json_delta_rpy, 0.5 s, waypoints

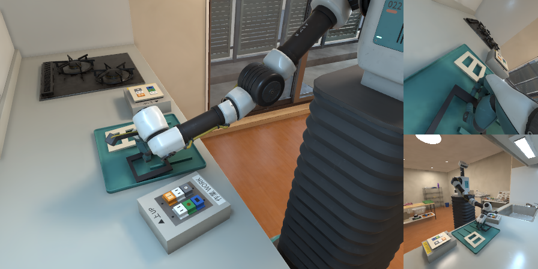R 545 -375 14, -9 -4 -100, -7 -100 5, 7, tips 18 31 106, 18 62 108, 6 44 64, -10 41 57, -22 41 52. Base. Camera 768 357 616, -42 -71 -57, -86 51 0

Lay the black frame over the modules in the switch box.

{"arm": {"position": {"x": -0.3, "y": -0.5, "z": 32.5}, "grip": 0.00, "thumb": {"thumb_x": -0.1, "thumb_y": 3.3, "thumb_z": -2.2}, "index": {"index_x": 0.9, "index_y": -6.2, "index_z": -2.6}, "middle": {"middle_x": 0.0, "middle_y": 0.8, "middle_z": -0.5}, "ring": {"ring_x": -1.0, "ring_y": 1.5, "ring_z": -1.4}, "little": {"little_x": 0.4, "little_y": -0.2, "little_z": 0.1}}, "base": {"forward": 0.1, "left": 0.1, "turn_left": 0.0}}
